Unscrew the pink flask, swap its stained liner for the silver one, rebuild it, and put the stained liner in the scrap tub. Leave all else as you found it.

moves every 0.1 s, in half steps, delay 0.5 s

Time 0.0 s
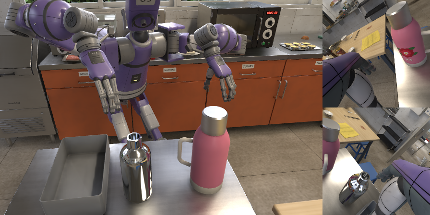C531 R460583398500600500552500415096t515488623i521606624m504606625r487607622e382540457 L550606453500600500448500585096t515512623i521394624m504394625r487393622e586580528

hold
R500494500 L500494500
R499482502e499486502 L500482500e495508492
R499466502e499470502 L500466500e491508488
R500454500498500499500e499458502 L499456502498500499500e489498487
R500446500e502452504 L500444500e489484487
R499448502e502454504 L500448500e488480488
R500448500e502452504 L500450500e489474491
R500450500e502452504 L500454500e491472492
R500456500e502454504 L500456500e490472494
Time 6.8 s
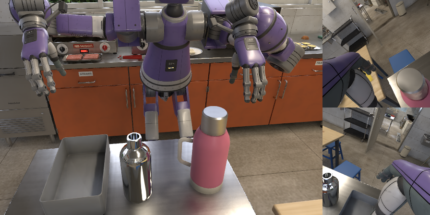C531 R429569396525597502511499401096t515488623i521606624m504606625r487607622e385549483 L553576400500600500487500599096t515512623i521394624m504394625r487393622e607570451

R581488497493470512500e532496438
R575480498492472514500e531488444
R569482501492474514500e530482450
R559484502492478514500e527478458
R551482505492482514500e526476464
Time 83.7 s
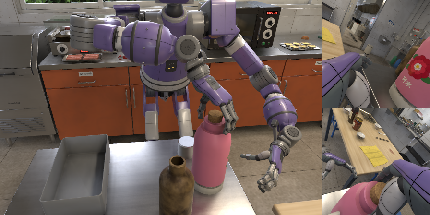C531 R537600394500600498580499440082t515498624i521595626m504596626r487596622e445543423 L572652398409540491496514599096t515531612i521377612m504376613r487375610e612608492

R499502502499414502500
R502498501500456500500
hold
hold
hold
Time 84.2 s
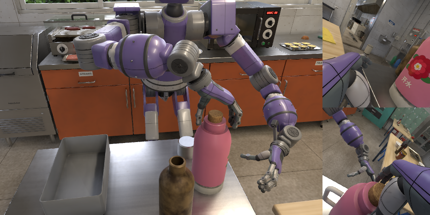C531 R537599394501600498599500515082t515499624i521595626m504596626r487596622e447556421 L572652398409540491496514599096t515531612i521377612m504376613r487375610e612608492

hold
R500502500t500504500i500497500m500497500r500497500
R500504500t500510500i500492500m500491500r500492500
Rt500513500i500489500m500488500r500489500
Rt500512500i500489500m500488500r500489500
Rt500511500i500489500m500488500r500489500
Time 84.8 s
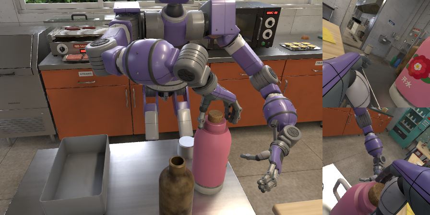C531 R537599394501600499590500543082t515499624i521595626m504596626r487596622e456560420 L572652398409540491496514599096t515531612i521377612m504376613r487375610e612608492

R500500500t500498500m500488500r500488500
R499508502t500504500i500499500m500500499r500496500
R497514501500508500500t500514499i500496500m500499499
R496514500499544502500t501525497i500493499m500499498
R496508500500584500500t502524497i499490499m500495499
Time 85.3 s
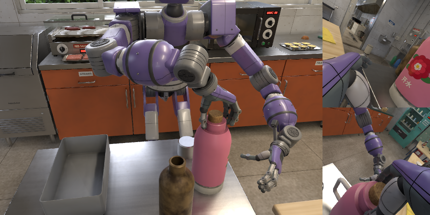C531 R537600394501600498590500543059t515509624i521584626m504583626r487584622e456560420 L572652398409539491496514599096t515531612i521377612m504376613r487375610e612608492

R497508501501600498500t502523497i499487499m500492499r500499500
R500506500501598498500i499485499m500490499r500498500
R500506500501594498500
R500506500501598498500
R500506500501600498500
